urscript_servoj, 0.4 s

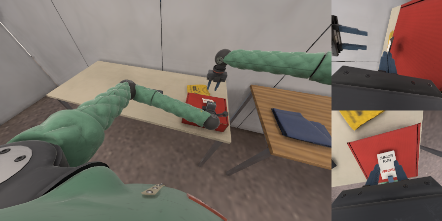R joints 97 33 -106 94 94 -78 59, 830 -101 232, 0 -1 -100, 3 -100 1, 40. L joints 68 19 -100 113 -10 -96 10, 738 -100 170, 96 3 -27, -27 -1 -96, 0. Torso joints 760. Base. Head 17 49. Camera 141 21 715, 62 20 -76, 29 -96 0
servoj([1.6843, 0.5702, -1.8421, 1.6443, 1.6404, -1.3563, 1.0245]) # right
rq_move(163) # right
servoj([1.1931, 0.3401, -1.7459, 1.9708, -0.1682, -1.6834, 0.1674]) # left
rq_move(255) # left
set_torso([0.760])
set_base([0.000, 0.000, 0.0000])
set_head([0.2995, 0.8491])

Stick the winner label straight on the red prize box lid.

servoj([1.6775, 0.5688, -1.8434, 1.6432, 1.6346, -1.3517, 1.0259]) # right
servoj([1.1891, 0.3388, -1.7476, 1.9670, -0.1725, -1.6818, 0.1691]) # left
rq_move(250) # left
set_base([0.000, 0.000, -0.0004])
set_head([0.2969, 0.8492])
